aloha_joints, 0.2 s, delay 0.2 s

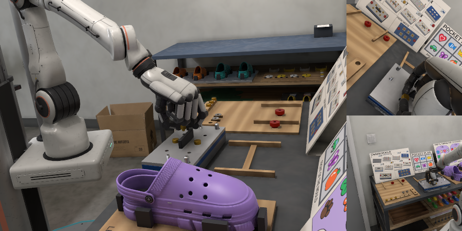R joints 37 -12 130 16 33 -44, 468 -229 854, 0 2 -100, 94 -34 0, 1, tips 24 51 153, 27 82 156, 9 64 89, -14 61 79, -31 60 72. Torso joints 333. Base. Camera 481 -1199 1224, -3 95 -31, 99 0 -11
[0.651, -0.204, 2.277, 0.285, 0.569, -0.767, 0.01, 0.024, 0.051, 0.153, 0.027, 0.082, 0.156, 0.009, 0.064, 0.089, -0.014, 0.061, 0.079, -0.031, 0.060, 0.072, 0.333, 0.000, 0.000, 0.000]

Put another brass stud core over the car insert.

[0.642, -0.204, 2.290, 0.279, 0.543, -0.748, 0.00, 0.027, 0.066, 0.146, 0.029, 0.067, 0.147, 0.009, 0.063, 0.089, -0.014, 0.062, 0.079, -0.030, 0.059, 0.073, 0.333, 0.000, 0.000, 0.000]
